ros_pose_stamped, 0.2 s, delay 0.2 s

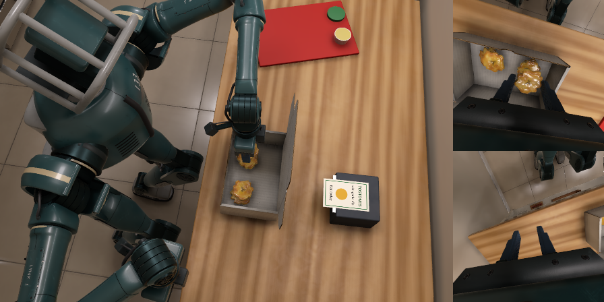R 331 -330 170, 1 0 -100, 0 100 0, 35. L 404 47 85, 7 2 -100, -15 99 1, 53. Base. Camera 478 -412 1098, -11 39 -91, 96 28 0
right_pose: {position: {x: 0.3306, y: -0.3300, z: 0.1703}, orientation: {x: -0.001, y: 1.000, z: 0.000, w: 0.005}}
right_gripper: {position: 0.0347}
left_pose: {position: {x: 0.4039, y: 0.0474, z: 0.0854}, orientation: {x: -0.073, y: 0.997, z: 0.007, w: 0.036}}
left_gripper: {position: 0.0530}
base: {forward: 0.0000, left: 0.0000, turn_left: 0.000}

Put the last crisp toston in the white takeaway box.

right_pose: {position: {x: 0.3306, y: -0.3296, z: 0.1702}, orientation: {x: -0.001, y: 1.000, z: 0.000, w: 0.005}}
left_pose: {position: {x: 0.4045, y: 0.0452, z: 0.0375}, orientation: {x: -0.068, y: 0.997, z: 0.003, w: 0.033}}
left_gripper: {position: 0.0516}
base: {forward: -0.0001, left: -0.0002, turn_left: 0.000}
